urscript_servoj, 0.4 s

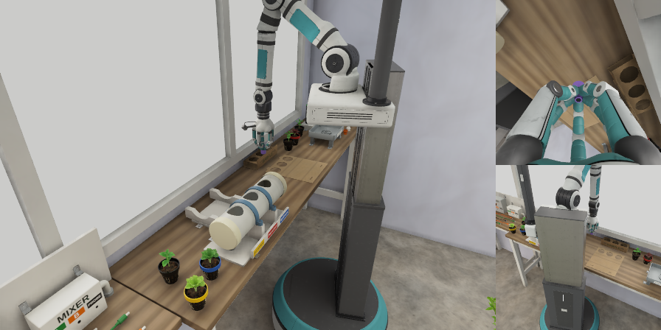R joints 21 44 132 0 4 86, 379 -123 179, 0 0 -100, -30 -95 0, 7, tips 0 -11 145, 11 -3 145, 7 9 145, -6 9 145, -11 -3 145. Torso joints 986. Base. Camera 126 1279 785, 21 -87 -44, -98 -22 -3
servoj([0.3694, 0.7636, 2.3035, 0.0015, 0.0767, 1.5045])
rq_move(244)
set_thumb([0.000, -0.011, 0.145])
set_index([0.011, -0.003, 0.145])
set_middle([0.007, 0.009, 0.145])
set_ring([-0.006, 0.009, 0.145])
set_little([-0.011, -0.003, 0.145])
set_torso([0.986])
set_base([0.000, 0.000, 0.0000])

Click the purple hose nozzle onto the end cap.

servoj([0.4760, 0.7309, 2.2561, 0.4350, 0.1899, 0.9640])
rq_move(205)
set_thumb([0.000, 0.017, 0.123])
set_index([-0.025, 0.008, 0.111])
set_middle([-0.015, -0.021, 0.111])
set_ring([0.016, -0.023, 0.108])
set_little([0.026, 0.008, 0.110])
set_base([0.000, 0.000, -0.0002])
